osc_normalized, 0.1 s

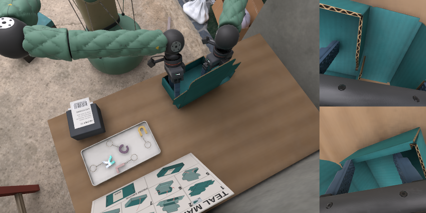R 882 -97 59, 45 -21 -87, -81 30 -50, 67. L 902 123 16, 11 -6 -99, 10 99 -5, 110. Base. Camera 1122 -373 849, -25 21 -94, 59 81 2

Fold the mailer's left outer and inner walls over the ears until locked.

[0.000, 0.000, 0.000, 0.000, 0.000, 0.000, -0.19, 0.002, -0.006, 0.043, 0.000, 0.000, 0.000, -1.00, 0.000, 0.000, 0.000]
